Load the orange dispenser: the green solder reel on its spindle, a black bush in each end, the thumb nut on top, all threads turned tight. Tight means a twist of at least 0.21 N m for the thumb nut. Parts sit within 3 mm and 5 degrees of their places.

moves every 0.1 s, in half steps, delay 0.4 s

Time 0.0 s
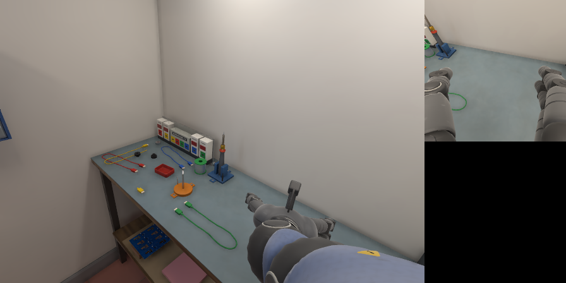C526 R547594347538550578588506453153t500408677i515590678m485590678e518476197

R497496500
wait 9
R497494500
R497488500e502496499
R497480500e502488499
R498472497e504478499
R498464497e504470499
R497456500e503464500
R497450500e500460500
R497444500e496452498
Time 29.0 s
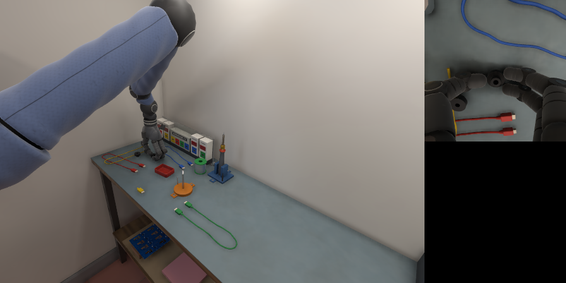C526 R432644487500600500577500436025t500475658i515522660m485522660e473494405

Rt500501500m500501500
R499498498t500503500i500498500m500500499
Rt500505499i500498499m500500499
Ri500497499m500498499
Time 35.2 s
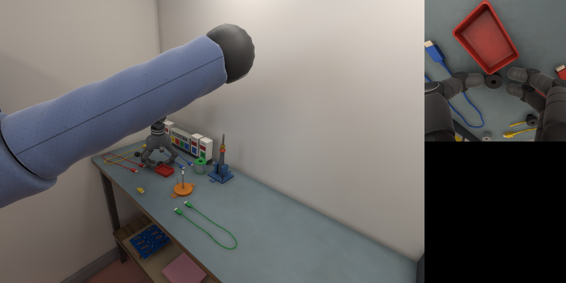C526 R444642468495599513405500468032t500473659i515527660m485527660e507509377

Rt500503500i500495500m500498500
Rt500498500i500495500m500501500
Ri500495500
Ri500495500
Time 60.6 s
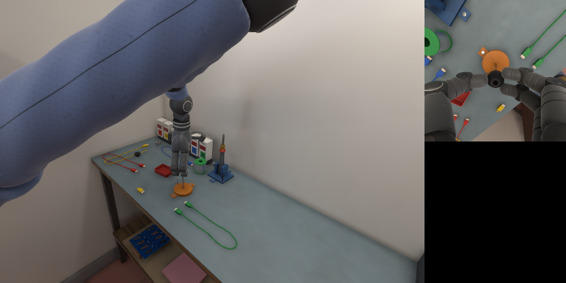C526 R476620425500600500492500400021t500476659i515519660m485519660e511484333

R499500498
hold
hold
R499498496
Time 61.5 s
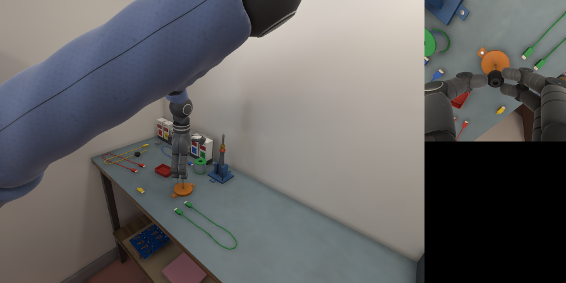C526 R476622425500600500492500400021t500476659i515519660m485519660e512485333

R498546497t500504499
R499552496m500498499
R499550496i500496498m500497499
R498542497t500505498
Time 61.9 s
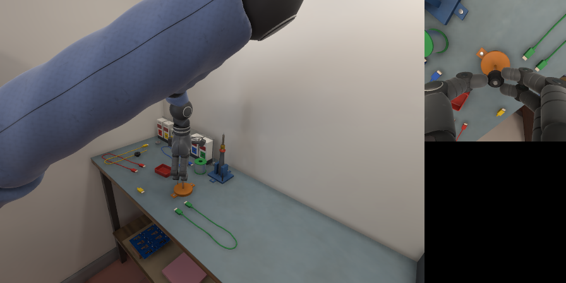C526 R476626425500600500492500400020t500476659i515519659m485519659e513488335

R498528497
R499518498
hold
R499500496
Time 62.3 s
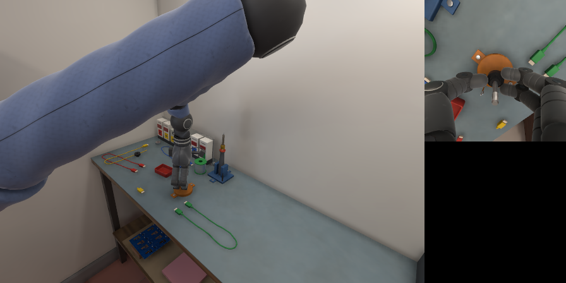C526 R476637425500600500492500400020t500476659i515518659m485519659e515494340

hold
hold
R499496498
hold
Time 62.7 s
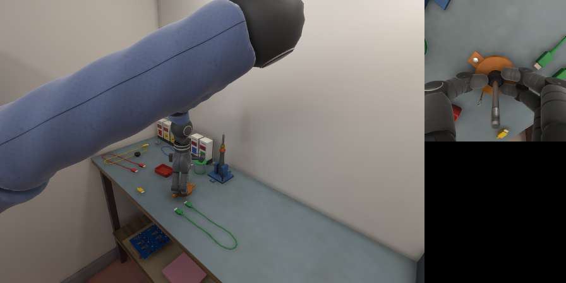C526 R476641425500600500492500400020t500477658i515518659m485519659e516495341

hold
hold
Rt500502499i500497499m500498499
Rt500501500i500499500m500499500
Rt500499500i500501500m500501500
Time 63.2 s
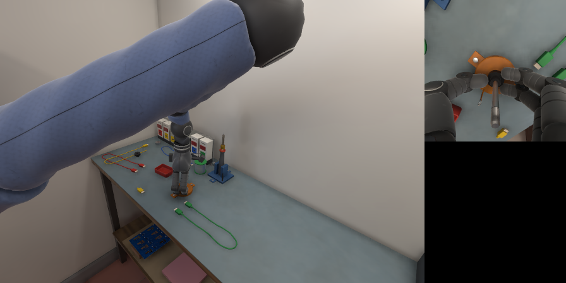C526 R476641425500600500492500400020t500477658i515518659m485519659e516495341

Rt500497500i500503500m500503500
Rt500496500i500504500m500504500
Rt500496500i500504500m500505500
Rt500497500i500503500
Rt500498500
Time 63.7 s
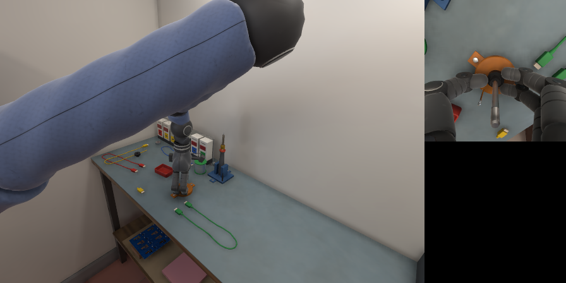C526 R476641425500600500492500400021t500476659i515519660m485519660e516495341

hold
Rt500501500
Rt500501500
hold
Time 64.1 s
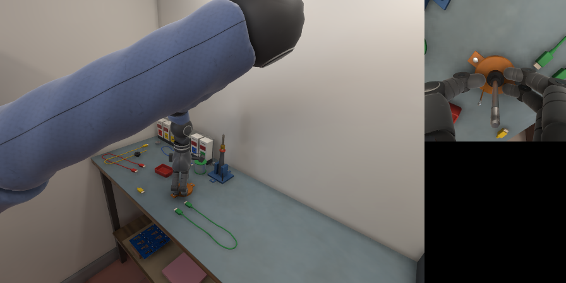C526 R476641425500600500492500400031t500471658i515524660m485525660e516495341

hold
R499476498t500494500i500508500m500507500
R499452496t500489505i500516509m500515509
R498428497t500487510i500516511m500516511
R499412498t500490510i500512509
R503404510505496496500i500505504m500505504
R512408526511492489500t500497503
R525444559518482474500t500497502
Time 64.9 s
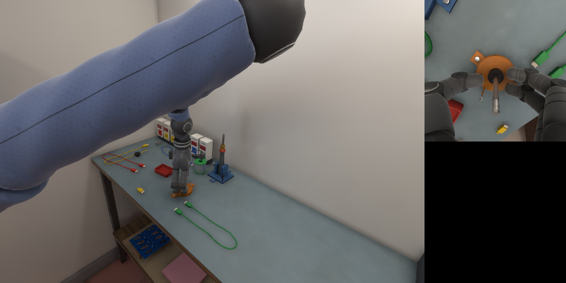C526 R476634424500600500492500400047t500465661i515534665m485534665e514490337

R537484583519476462500t500499500
R533506578509478463500t500501499e487510581
R525506562501484469500t500501499m500494500e485516585
R520506545496490472500
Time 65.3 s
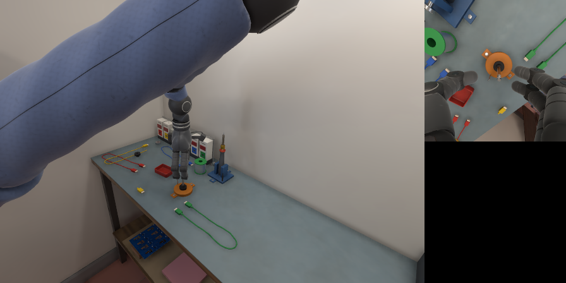C526 R478616429506600506497507400063t500457670i515542671m485542671e509481334

R519502541495490474500
R517504542495490474500
R518510547496490472500
R521516550498488471500e465516585
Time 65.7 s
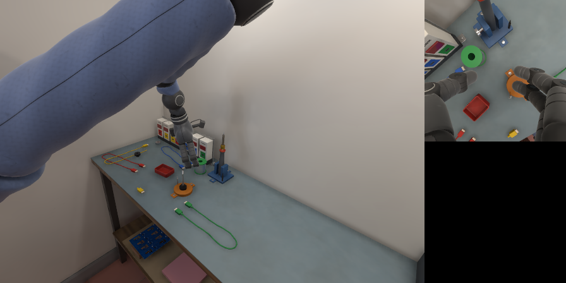C526 R486616445528595513514509401064t500456670i515542671m485542671e504481351

R517522542500488477500e473520569
R512526521502492486500e480514549
R505520506e489510529
hold
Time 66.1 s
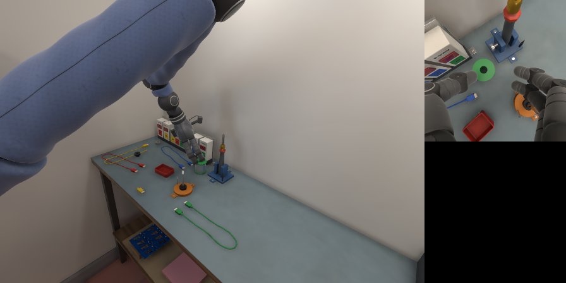C526 R490618455545588512522502402063t500457670i515542671m485542672e495481369

hold
hold
hold
R500516500
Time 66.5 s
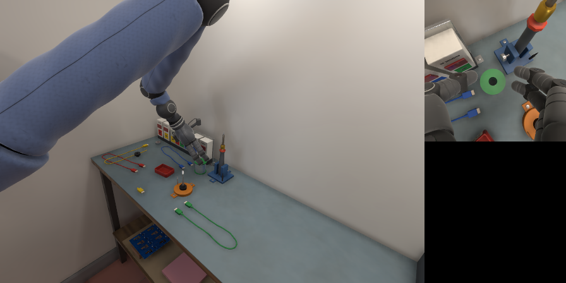C526 R493623460552584514527500404063t500456670i515542671m485542672e491482375

R500534503
R501546502
R499546498
R498542497
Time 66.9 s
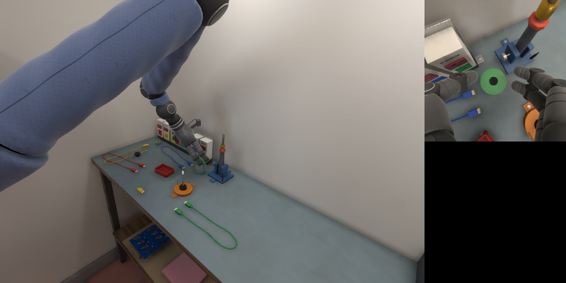C526 R493625460552584515527500404063t500456670i515542671m485542672e492482376

R498534497
R499518498
R499506498500500500500
hold
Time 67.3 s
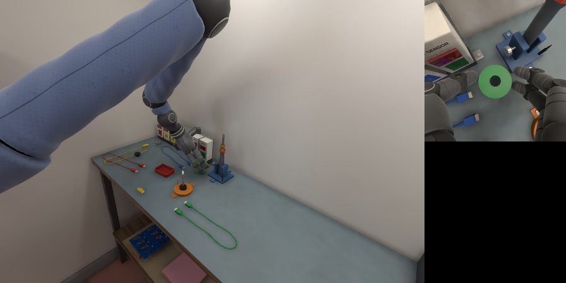C526 R493635460552584514527500404063t500456670i515542671m485542672e492489381

hold
hold
hold
Rt500504495i500495493m500495493
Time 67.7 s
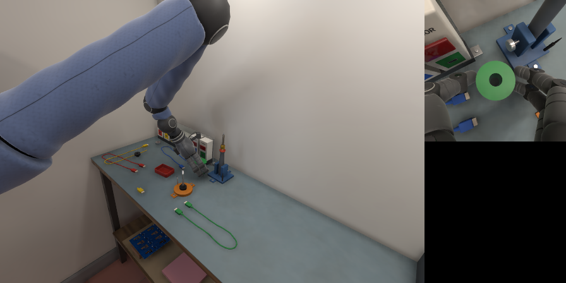C526 R493638460552584514527500404063t500456670i515542671m485542672e492490383

Rt500505492
Ri500495493m500496493
Rt500502496i500496494m500496494
Rt500501498i500496496m500496495
Rt500501498i500496497m500496497
Rt500502497i500496499m500497499
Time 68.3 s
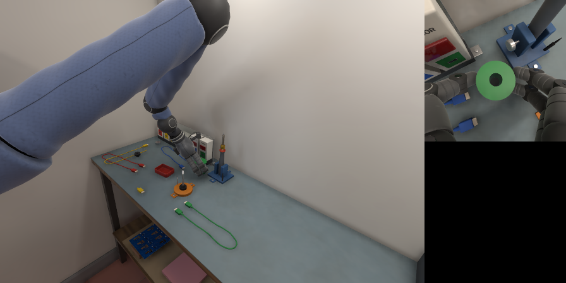C526 R493638460552584514527500404053t500461663i515537664m485537665e493490383

Rt500503498i500495500m500495500
Rt500504499i500495500m500495500
Rt500504500i500499500m500499500
Rt500500501i500499499m500499499
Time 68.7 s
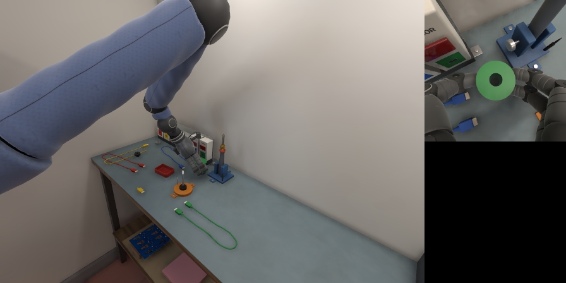C526 R493638460552584514527500404047t500463660i515532660m485532660e493490383

R499496498t500503499i500496498m500496498
Rt500506498i500493497m500493497
Rt500508497i500492497m500492497
Rt500509496i500491497m500491497
Ri500491498
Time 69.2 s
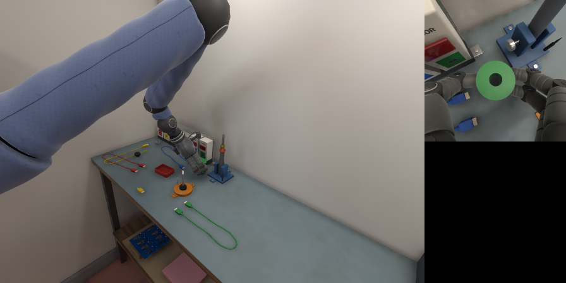C526 R493638460552584514527500404041t500466659i515529660m485529660e493490383

hold
Ri500492498m500491498
hold
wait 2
R499494496
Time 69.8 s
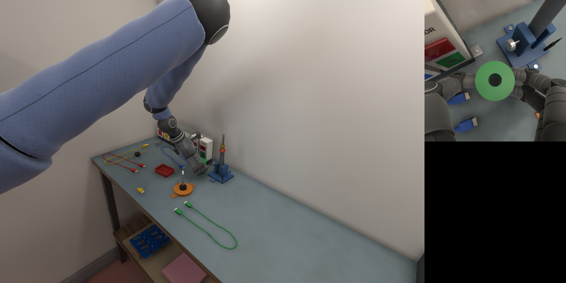C526 R493638460552584514527500404040t500466659i515528660m485529660e493490383

hold
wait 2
R496474495
R495450491
R489426476500504500500
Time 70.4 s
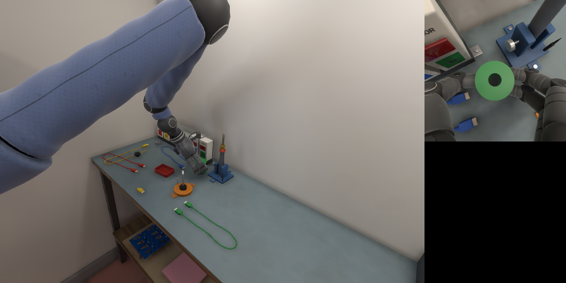C526 R493638460552584514527500404040t500466659i515527660m485528660e493490383

R480412458500510500500
R470412435500516500500
R461424417500522500500
R455442403500524500500
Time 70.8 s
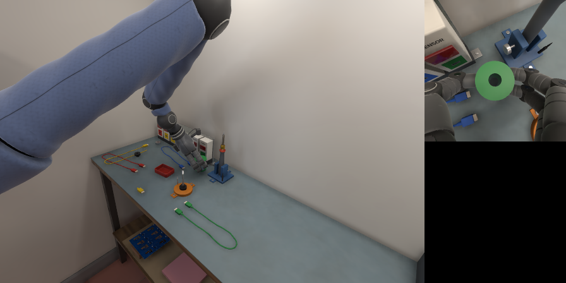C526 R492630458552584514526500403040t500466659i515528660m485528661e492485378

R453454400498524501500e475458474
R459460411497522500500e451438482
R466464427499520498500e445438487
R475480448499514498500e468468495
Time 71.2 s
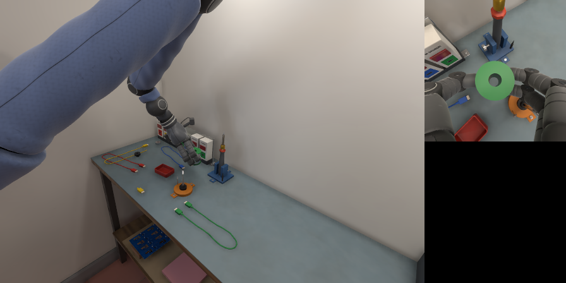C526 R485615442553584508512501401040t500466659i515528660m485528661e490474368

R484496467498508501500e492496503
R495502484e501504504
R498498494498502501500
hold
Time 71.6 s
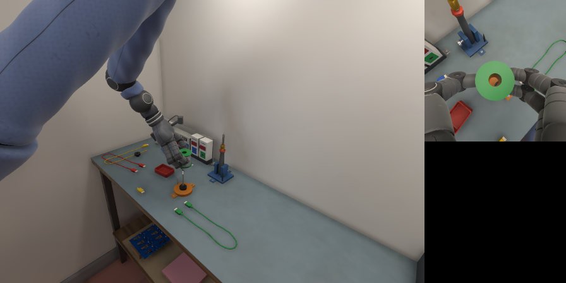C526 R478609426555584501499501400040t500466659i515528660m485528661e480463364

hold
hold
hold
R499496498
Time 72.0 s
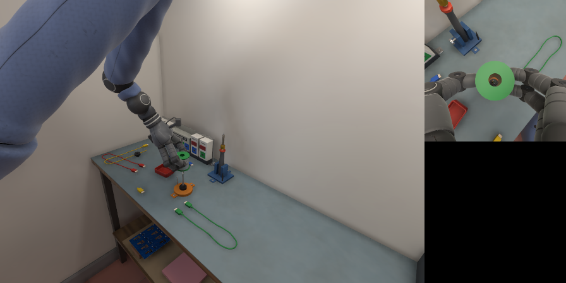C526 R477610424554584499498500400040t500466659i515528660m485528661e480462364

hold
hold
hold
R498512497498500501500
R500530497
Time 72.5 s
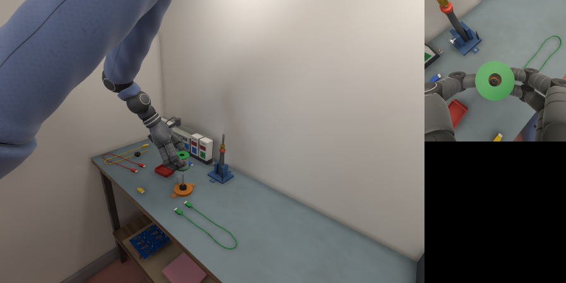C526 R477610424554584498498500400040t500466659i515528660m485528661e480462365

R502546499497500500500
R499552498
R496556498
R498552497
R498540497501500502500
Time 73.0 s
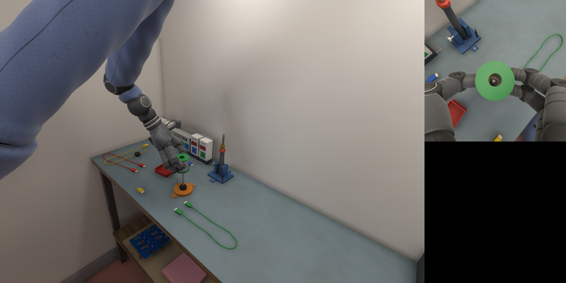C526 R478615424554584498497499400040t500466659i515528660m485528661e481466370

R498526497
R498516497
R498510497
R498508497
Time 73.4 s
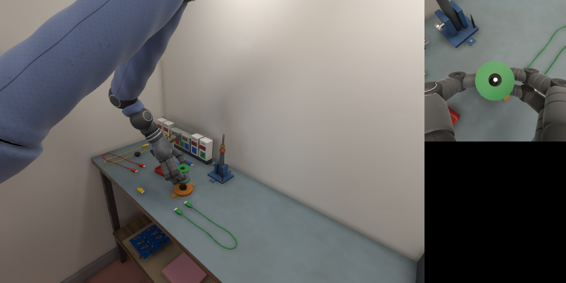C526 R478627424554584497497498400040t500466659i515528660m485528661e483474378

R500512497
R500512497
hold
hold
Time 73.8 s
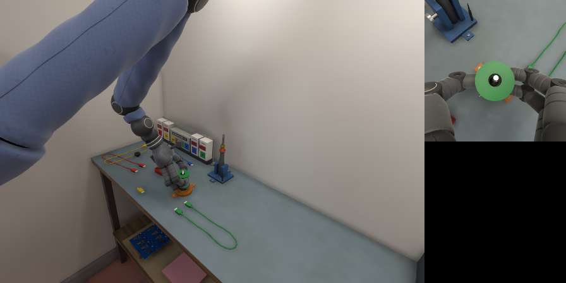C526 R477631424554584497497498400040t500466658i515527660m485528661e483476380

R499494498
hold
hold
hold
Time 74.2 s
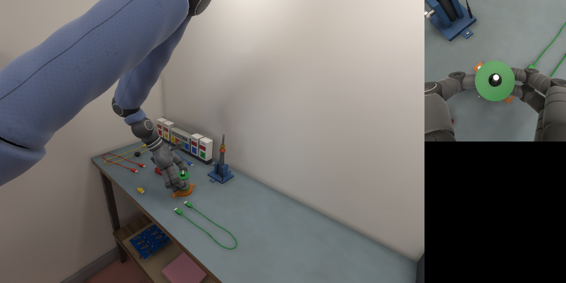C526 R477633424554584497497498400040t500466658i515527660m485528660e484477381

R498494497
hold
hold
hold
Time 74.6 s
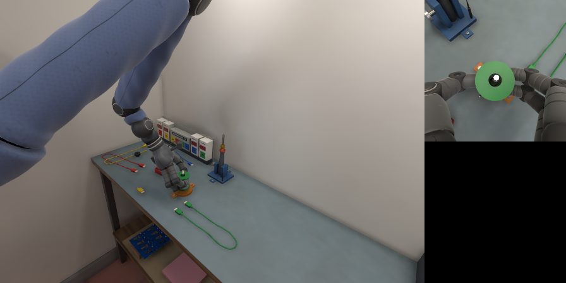C526 R478633424553584497497498400040t500466658i515527660m485528660e484477380

Rt500509497i500493497
R499498498t500504499i500497499m500496499
Rt500500501i500500501m500500501
R499496498t500499502i500502500m500502500
Rt500498504i500503500m500503500
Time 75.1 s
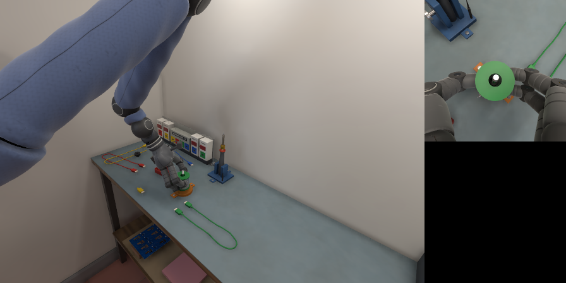C526 R477633424554584497497498400040t500466658i515528660m485528661e484477380

Rt500496507i500504499m500504499
Rt500490514i500513510m500512510
Ri500511510
Rt500496504i500509509
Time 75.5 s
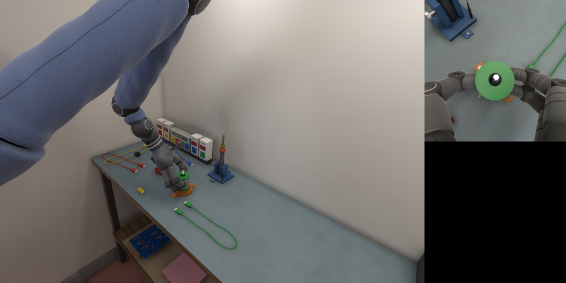C526 R477633424554584497497498400044t500464660i515530661m485530661e484477380

Rt500501498i500502503m500502503
hold
Rt500499498
Rt500500498
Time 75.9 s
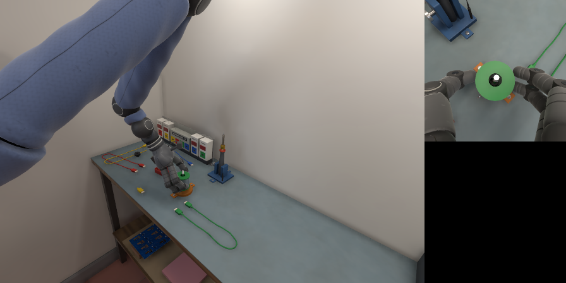C526 R477633424554584497497498400065t500455673i515542670m485542670e484477380

hold
hold
R498480497
R498458497
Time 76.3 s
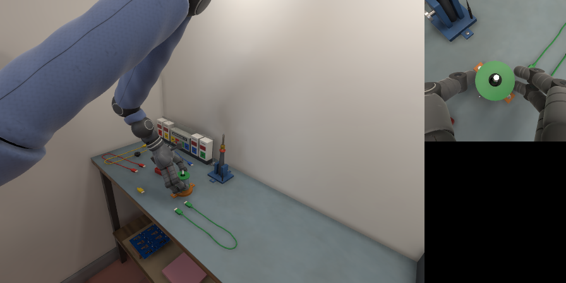C526 R477633424554584497497498400064t500456670i515542671m485542672e484477380

R498432497
R496416501504500502500e494452444
R481420515515500509500e479432428
R465432527528500516500e482432415
R449460542541502527500e530478408
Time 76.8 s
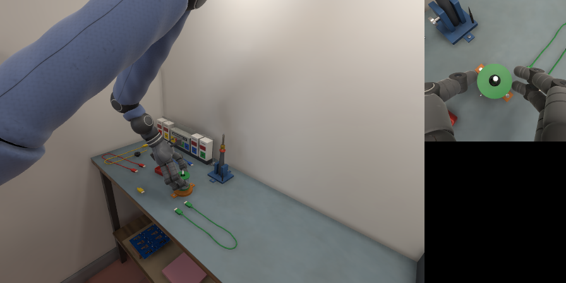C526 R477625424554584497498498400064t500456670i515542671m485542672e483472375

R434492559553504535500e572522416
R426514570553506540500e584554445
R419516578548508539500e580572476
R412516579539510533500e563574512
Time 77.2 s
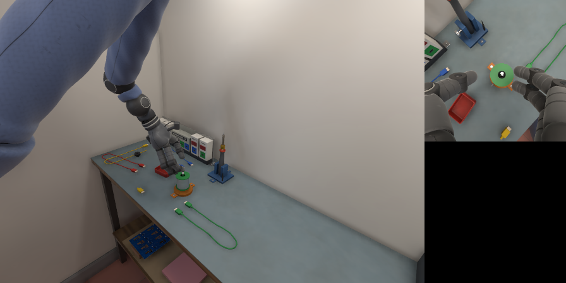C526 R470611430544589513496517402064t500456670i515542671m485542672e482460357

R410514580528512529500e537568545
R413512577516512523500e511552567
R420512572506514521500e490538579
R424512569498514520500e488542580
